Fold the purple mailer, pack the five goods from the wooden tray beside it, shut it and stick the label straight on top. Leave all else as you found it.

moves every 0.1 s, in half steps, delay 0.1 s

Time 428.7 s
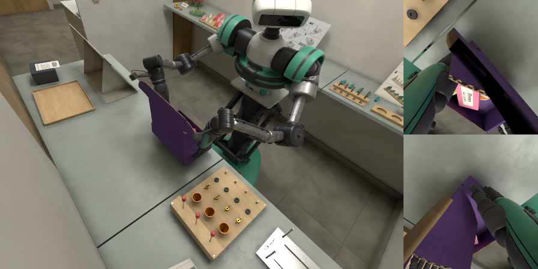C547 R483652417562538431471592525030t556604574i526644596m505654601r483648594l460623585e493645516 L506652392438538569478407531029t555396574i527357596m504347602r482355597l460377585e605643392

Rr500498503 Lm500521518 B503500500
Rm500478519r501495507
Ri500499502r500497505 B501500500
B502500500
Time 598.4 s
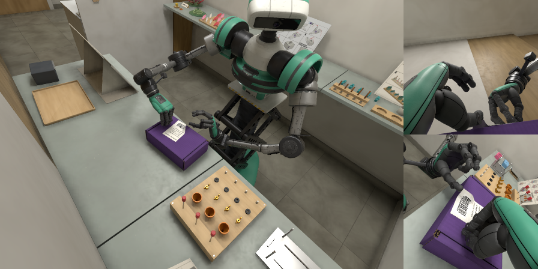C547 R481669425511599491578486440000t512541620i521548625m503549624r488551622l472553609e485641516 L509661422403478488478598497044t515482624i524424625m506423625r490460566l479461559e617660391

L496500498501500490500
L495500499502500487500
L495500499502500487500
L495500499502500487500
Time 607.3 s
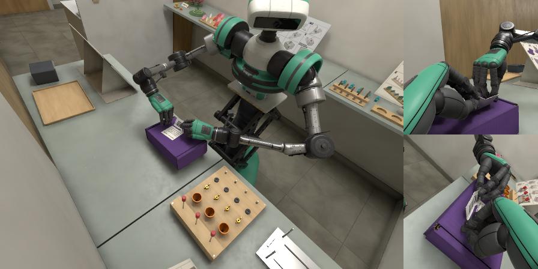C547 R481668424512599490578485439000t514546618i525552626m503549625r488551622l472553609e485641516 L500660410432554550571564529000t514461624i523452625m505450625r490457556l478458551e632645380

Ri499497499
Rm500501500 L499482494
Ri499497499
L500484496497498502500
L499486498494500501500
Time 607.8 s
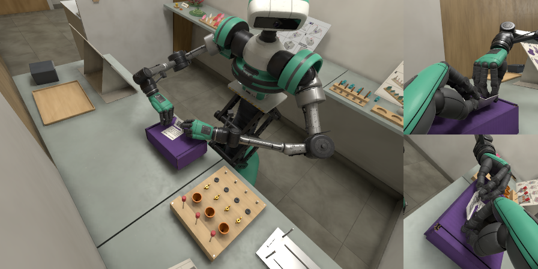C547 R481668424512599490578484440000t513546619i524552626m503549625r488551622l472553609e485641516 L500660410432554549571564529000t513461624i523452625m505450625r490457556l478458551e632644379

Ri499496499 L500488500492500502500
L501502506493500500500t505472486i495516492m500516490
L501502509495500499500
Ri499498499 L500502507495502499500
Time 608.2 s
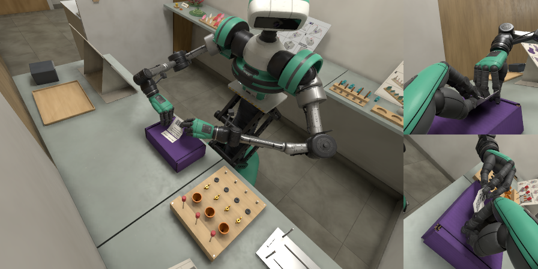C547 R481669425511599491578485440000t513545620i523550626m503549624r488551622l472553609e485641516 L500659410431556546571565526000t513458623i523451625m506447626r490457556l478458551e632641377

Rt496497500 L500502507495502499500
L500504507495502499500m498518488
Rm500502502 L500502507495502499500
R498516504 L499504510495502499500
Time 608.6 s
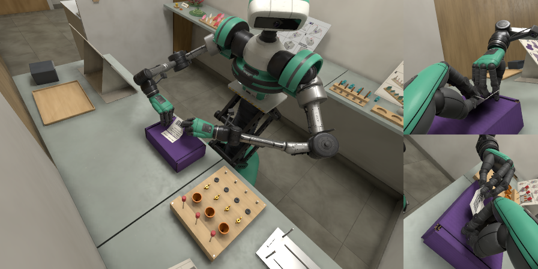C547 R481669425511599491578486440000t513544619i523549625m503548623r488551622l472553609e485641516 L501660410432559544572566522000t513458623i523451625m506447626r490457556l478458551e631639376

Rt497497500 L499504510495502499500
R498514504m499503502 L499502510495502499500
L500502507494500497500
R498512504 L501502509494500497500
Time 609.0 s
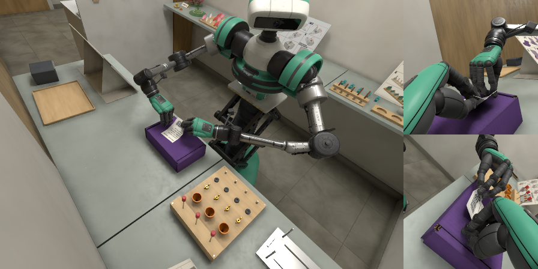C547 R481669425511599491578486440000t512543619i523548625m503548623r488551622l472553609e485641516 L501661411433561543573566519000t513458623i523451625m506447625r490457556l478458551e631637374

Rm499504503 L501502509493502500500
L501504509495502499500t507472486m499519488
L500504507495502499500
L500502507494502497500
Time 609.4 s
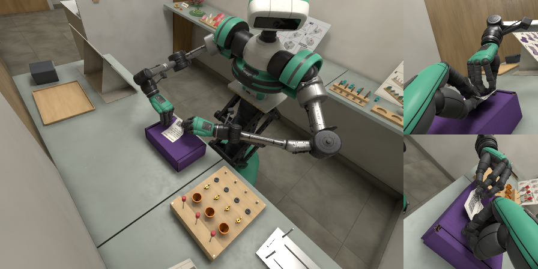C547 R481669425511599491578486440000t512543619i522547625m503548623r488551622l472553609e485641516 L501662412434564540573566516000t513458623i523451625m506447625r490457556l478458551e629633373

L501504509494502497500
Rt498498500 L501502509494502497500
L501504509495500499500
L500502507495500499500
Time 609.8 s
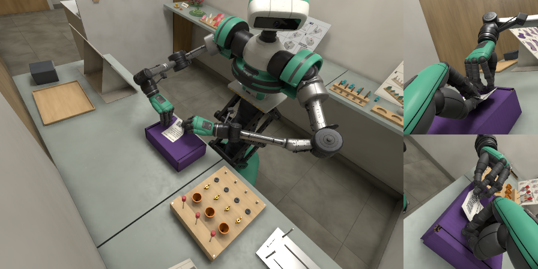C547 R481669425511599491578486440000t512542619i522547624m503548623r488551622l472553609e485641516 L502662413435567537575565512000t513458623i523452625m505447625r490457556l478458551e628629371

hold
Rt499499501
L500500504
Lt509472486i496515493m499520487
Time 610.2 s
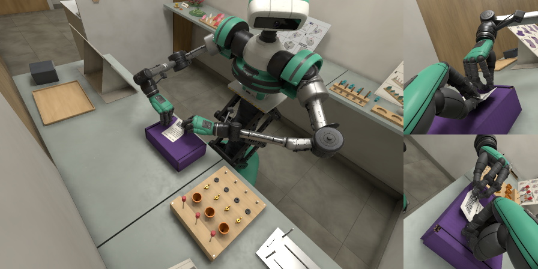C547 R481669425511599491578486440000t512542619i522547624m503548623r488551622l472553609e485641516 L502663413436568535575565511000t513458623i523452625m505447625r490457556l478458551e627628370

Rm499505503 L499506505t505484494i498508497m500511494
L497504506t500498500i500501500m500501500
Rt499498500 Lt500501500i500499500m499499500
Lt500501500i500498500m499499500
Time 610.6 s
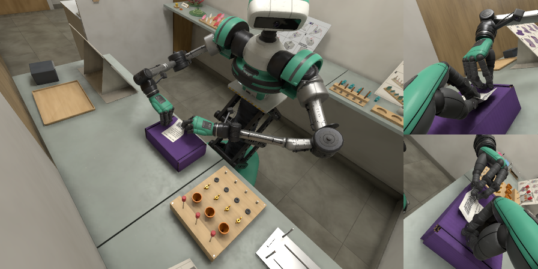C547 R481669425511599491578486440000t512542619i522547624m503548623r488551622l472553609e485641516 L502664414436568536575565511000t512460624i523451625m506446626r490457556l478458551e627628370

Lt501501499i501495501m499498499
Lt501501499i501495500m500498499
Lt502508500i501489499m500492500r500501502l500501502
Lt503516500i501482499m501488500r500502506l500501503
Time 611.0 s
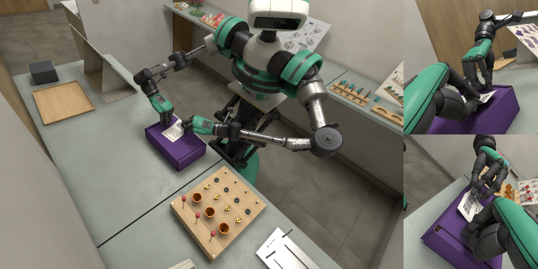C547 R481669425511599491578486440000t512541619i522546624m503548623r488551622l472553609e485641516 L502663414436568536575565511000t512462623i523450626m505443625r490457556l478458551e627628370

Lt504523500i501478501m501485500r500501504l501503504
Lt503521499i500485501r500503504l501501505
Lt505517500r500502504
R498512501 Lt504512500l500500503
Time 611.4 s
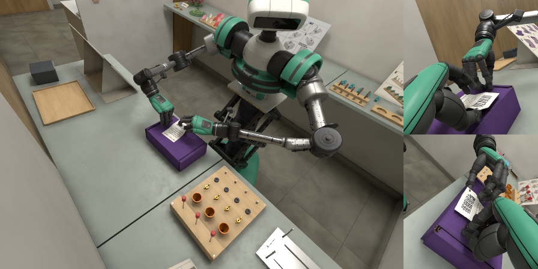C547 R481669425511599491579486440000t511540619i522546624m503549624r488551622l472553609e485641516 L501663414436568536575565511040t514482623i524427625m506428625r490460562l479461557e626628370

Rt500500501 Lr500500502
Rm499502503 L503500501t503507500r500500502l500500501
L502500499t501505501
Rt501501500i500502501 Lt500502501r500499501l501500501
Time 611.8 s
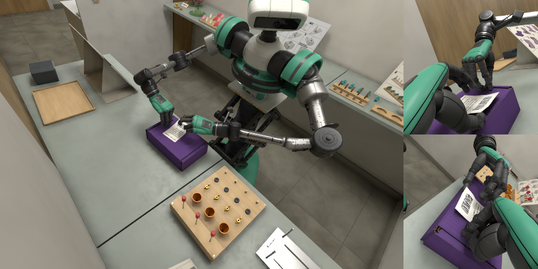C547 R481669425511599491579486440000t511540619i522546624m503549624r488551622l472553609e485641516 L502663414436568536575565511046t518487623i524427625m506427625r490461565l478461559e627628370

Rm499503502 Lt499500501
Lt498499501
Rt500501500 Lt497498501
Rm500502502 Lt497497501
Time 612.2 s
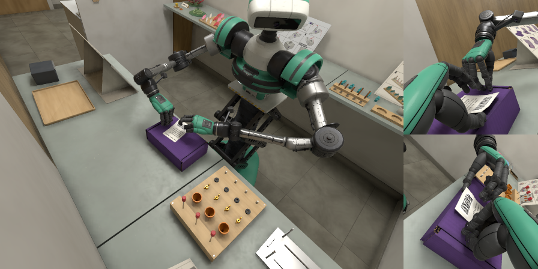C547 R481669425511599491579486440000t512541619i522548625m503549624r488551622l472553609e485641516 L502663414436568536575565511045t518487624i524427625m506427625r490460566l479461560e627628370

Ri500499500 Lt497497500
Rt500501500 Lt497498500
R498512501 Lt498498500
hold
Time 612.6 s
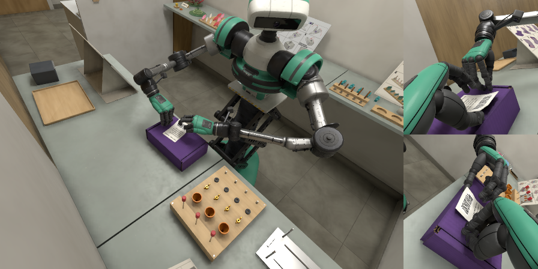C547 R481669425511599491578486440000t512541620i522548625m503549624r488551622l472553609e485641516 L502663414436568536575565511041t515483625i524427625m506427625r490460566l479461560e627628370

Lt500499499
Rt500501500 Lt501498499
hold
hold
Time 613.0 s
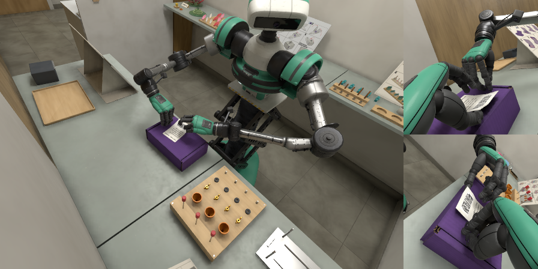C547 R481669425511599491578486440000t512541620i522548625m503549624r488551622l472553609e485641516 L502663414436568536575565511039t514481624i524427625m506427625r490460566l479461560e627628370

Rm500501501
L500500500
L504500500
L509500499
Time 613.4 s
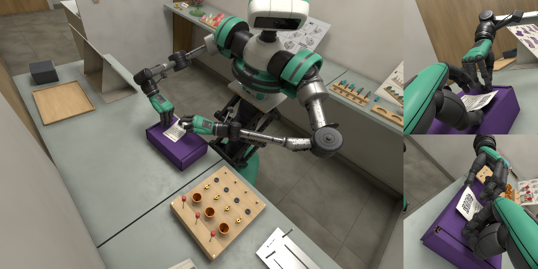C547 R481669425511599491578486440000t512541620i522548625m503549624r488551622l472553609e485641516 L502663414436568536575565511038t515480624i524427625m506427625r490460566l479461560e627628370

Rt500501500 L509500499
L509500499
L509502499
Rt499502500 L510502501
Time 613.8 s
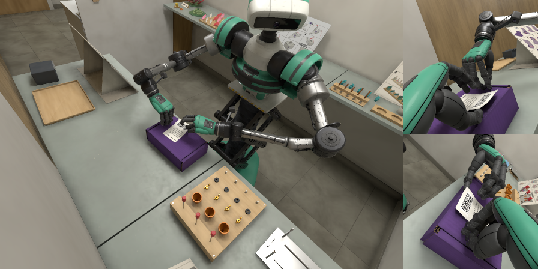C547 R481669425511599491578486440000t512541620i522548625m503549624r488551622l472553609e485641516 L504663414436568536575565511038t515480624i524427625m506427625r490460566l479461560e629628370

L510500501
L512498500
L519498501
L525496504
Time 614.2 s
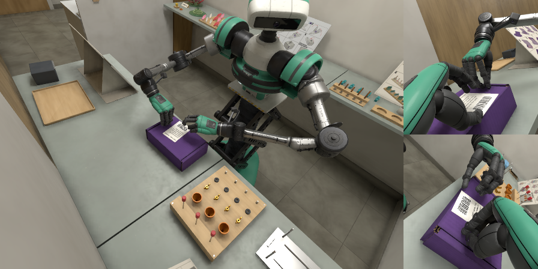C547 R481669425511599491578486440000t511542621i522548625m503550624r488551622l472553609e485641516 L506663414436568536575565511038t515480624i524427625m506427625r490460566l479461560e632627371

L528496504
L527496503
Rt500501499 L527496503
L523496503
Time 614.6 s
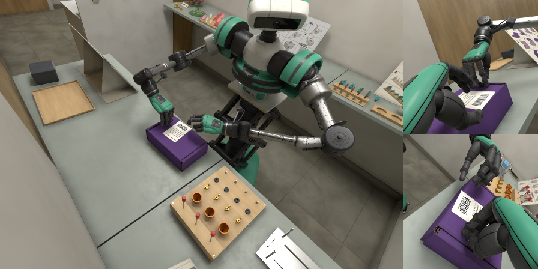C547 R481669425511599491578486440000t511542621i522548625m503550624r488551622l472553609e485641516 L512662415436568535575565511038t515480624i524427625m506427625r490460566l479461560e637626372

hold
Rt500501500
hold
hold
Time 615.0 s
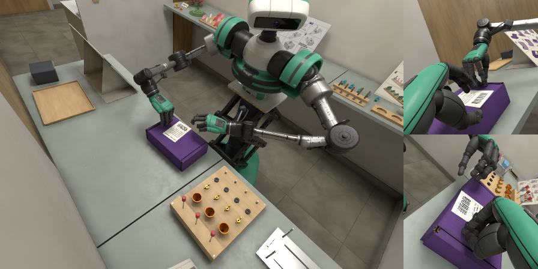C547 R481669425511599491578486440000t512542620i522548625m503550624r488551622l472553609e485641516 L515662416436568536575565511038t515480624i524427625m506427625r490460566l479461560e640625372

L497502506491488505500t500505500i500494500m500494500
L495504512483478507500t500511500i500489500m500488500
L495504515479472508500t500516500i500484500m500484500
L494506513478470506500t500516500i500485500m500485500
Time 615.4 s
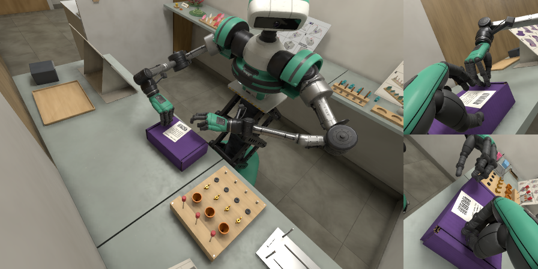C547 R481669425511599491578486440000t512542620i522548625m503550624r488551622l472553609e485641516 L515662417430568524571569513054t515487624i524419625m506418625r490460566l479461560e639625372

L495506512478470506500i500490500
L495506515478470506500
L495506515477470509500
L492510514479472508500
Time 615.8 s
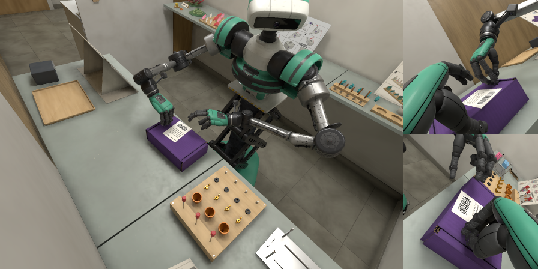C547 R481669425511599491578486440000t512542620i522548625m503549624r488551622l472553609e485641516 L514663419425566497565574516079t515500624i524406625m506406625r490460566l479461560e632630372

L480528514482478506500
L470544516489484504500
L465544507494490501500
L468532498
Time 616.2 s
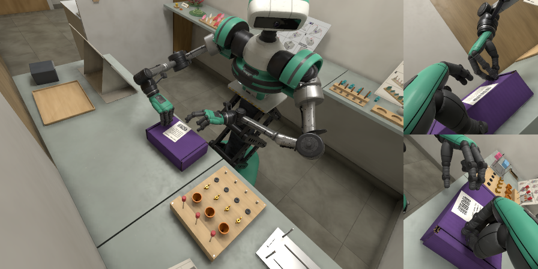C547 R481669425511599491578486440000t512542620i522548625m503550624r488551622l472553609e485641516 L509669421424562479559579517080t515501624i524406625m506406625r490460566l479461560e621640375

L475518489500500500500
L480508486
L483500482
L486500485
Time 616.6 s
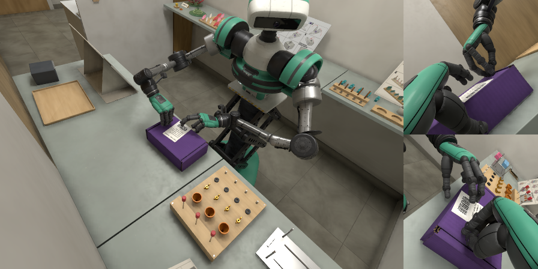C547 R481669425511599491578486440000t512542620i522548625m503550624r488551622l472553609e485641516 L505673418424562478559579517080t515501624i524406625m506406625r490460566l479461560e617643377

L491500489
hold
hold
hold
L495500496
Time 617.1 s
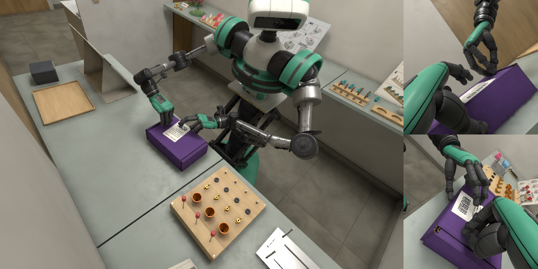C547 R481669425511599491578486440000t512542620i522548625m503550624r488551622l472553609e485641516 L503672417424562478559579517080t515501624i524406625m506406625r490460566l479461560e617642377

L491500493t500499501
L491500493
hold
hold
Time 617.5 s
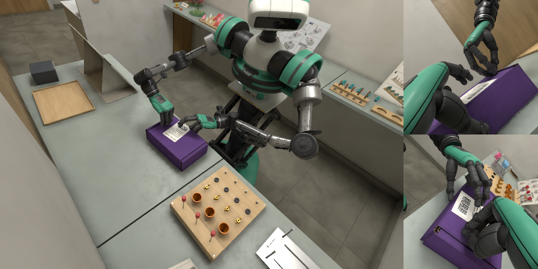C547 R481669425511599491578486439000t512542620i522548625m503550624r488551622l472553609e485641516 L503672416424562479559579517083t516504624i524406625m506406625r490460566l479461560e617642377

Lt498495501
hold
L493504492
L489504490t497494500
hold
Lt498494500
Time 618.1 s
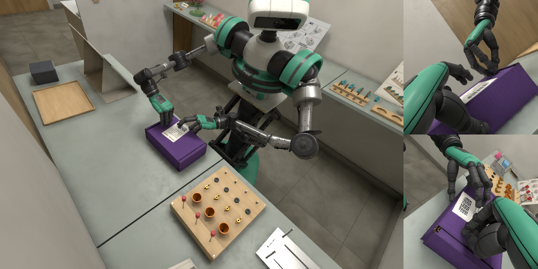C547 R481669425511599491578486439000t512541621i522548625m503549624r488551622l472553609e485641516 L502673415425562479560578517081t515502624i524406625m506406625r490460566l479461560e616642376

hold
hold
R501506502t500499500i500502501m499504502r500502500l500501500 L528492497499512498500
R501500502t499490501i501509502m498510502r499509500l498509501 L559480493501524495500
R503494501t499480501i500519502m499520503r499520501l499515500 L577468478500528493500t500499500
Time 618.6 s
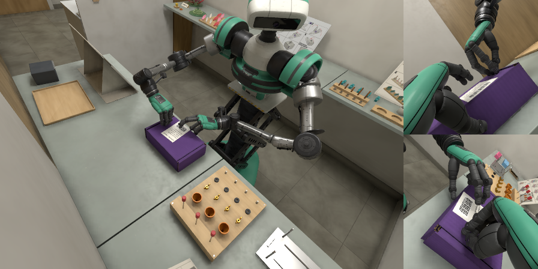C547 R481669425511599491578486439000t512541621i522549625m503550624r488552622l472554610e485641516 L505671415424563482561578514077t514498625i524406625m506406625r490460566l479461560e619640376

R502486499t500480501i501521501m499518502r500516500l501517500 L578460459500528493500t501503500
R502482499t502484501i499516499m501514500l501512499 L575454446500528493500t501504500
R502484499t503493501r501506499l501507499 L571452444501526495500
R506486490501500502500t502499501m501504499r500504500 L563458449501522495500
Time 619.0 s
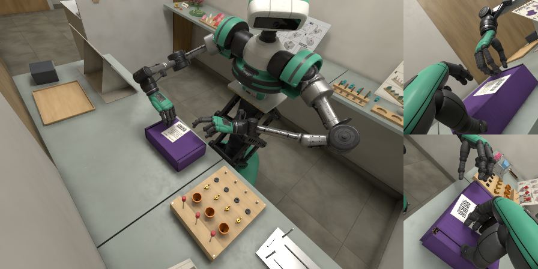C547 R481666425511599492578486439038t513518622i522570626m503572626r488570622l472573609e484640516 L523662406426567499567575500079t515500625i524406625m506406625r490460566l479461560e648620373

R509486481502502503500t501502501 L553466455501518495500
R513486474505502504500m501500500l500501500 L548470460500516496500
R512492477505502504500i500501499 L541476464500514496500
R509496481503502505500t501501501 L535478468500512496500
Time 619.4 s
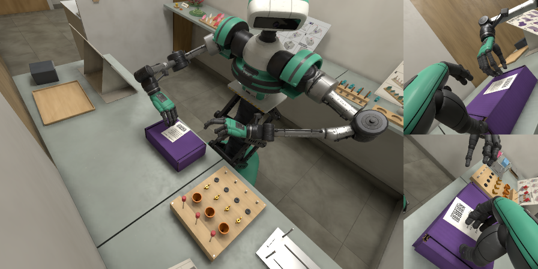C547 R483663421509599494578490438037t514520623i522571626m503573626r487573622l472575609e484639513 L532656398428569506568573493080t515501625i524406625m506406625r490460566l479461560e659611378

R509500483502502503500 L530480473501512497500
R509500483502502503500t501501501 L530478473501510497500
R510500478503502505500 L526486480502508496500
R516500468504502507500
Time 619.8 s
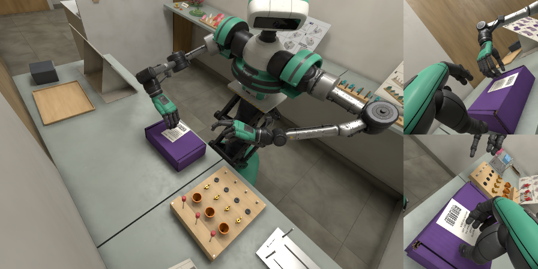C547 R485663417506600496577493437036t514521624i522572625m504572626r487573622l472575609e484638509 L539651392430570511569571487080t515501625i524406625m506406625r490460566l479461560e666605383

R519500461506504506500
R520500458506504506500 L500500500500502500500
R514498469503502505500
R508500486
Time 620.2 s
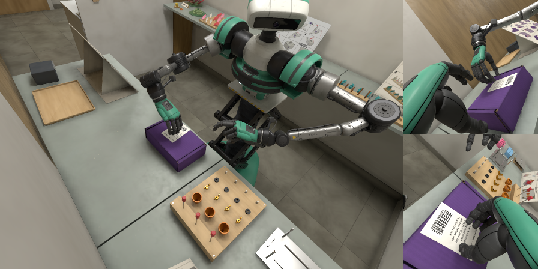C547 R488663409501600500576499435036t515521624i522572625m504572626r487573622l472575609e485637502 L540651392431571513570571486080t515501625i524406625m506406625r490460566l479461560e667603383

hold
hold
hold
hold
